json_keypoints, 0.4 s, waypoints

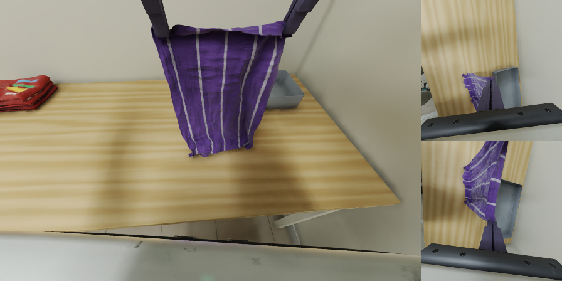R 495 -131 352, 41 5 -91, 90 11 41, 2. L 463 112 354, 41 5 -91, 90 12 41, 1. Base. Head 3 53. Camera 144 4 435, 60 3 -80, 5 -100 0
{"right": {"points": [445.5, -137.3, 461.6, 484.5, -132.3, 347.7, 504.5, -129.8, 356.8]}, "left": {"points": [414.4, 105.3, 462.9, 473.1, 112.9, 358.0, 453.6, 110.4, 349.1]}, "base": [0.0, 0.0, 0.000], "head": [0.052, 0.921]}

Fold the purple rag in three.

{"right": {"points": [445.4, -136.7, 490.6, 500.3, -129.7, 383.6, 517.1, -127.6, 394.3]}, "left": {"points": [414.2, 106.9, 491.8, 485.9, 115.7, 395.4, 469.1, 113.5, 384.8]}, "head": [0.053, 0.919]}
